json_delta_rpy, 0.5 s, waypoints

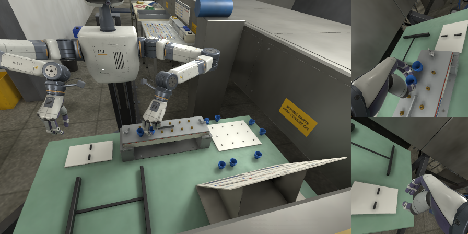R 485 -208 166, -1 1 -100, 92 -38 -1, 26, tips 15 27 125, 24 67 125, 6 68 125, -10 40 66, -21 39 60. L 536 150 144, 0 -1 -100, -77 64 -1, 21, tips 15 -29 124, 24 -64 125, 6 -66 125, -10 -43 56, -22 -41 51. Base. Camera 1084 97 690, -73 21 -65, 24 97 5

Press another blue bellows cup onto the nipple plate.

{"right": {"position": {"x": -0.1, "y": -0.3, "z": 0.4}, "rotation": {"roll": -0.4, "pitch": -0.8, "yaw": -0.2}, "thumb": {"thumb_x": -0.2, "thumb_y": -1.5, "thumb_z": -0.1}, "index": {"index_x": 0.4, "index_y": -0.4, "index_z": 0.2}, "middle": {"middle_x": 0.3, "middle_y": -0.8, "middle_z": 0.7}, "ring": {"ring_x": -0.1, "ring_y": 0.8, "ring_z": -0.4}, "little": {"little_x": 0.2, "little_y": 0.2, "little_z": 0.5}}, "left": {"position": {"x": 0.0, "y": 0.0, "z": -14.0}, "rotation": {"roll": 0.4, "pitch": 0.4, "yaw": -0.6}, "grip": 0.06, "thumb": {"thumb_x": 4.6, "thumb_y": -36.8, "thumb_z": -17.5}, "index": {"index_x": -3.4, "index_y": 18.2, "index_z": -6.9}, "middle": {"middle_x": -0.7, "middle_y": 19.2, "middle_z": -8.1}, "ring": {"ring_x": -0.1, "ring_y": -0.3, "ring_z": -0.2}, "little": {"little_x": 0.5, "little_y": 0.4, "little_z": 0.4}}, "base": {"forward": 0.5, "left": 0.0, "turn_left": 0.0}}
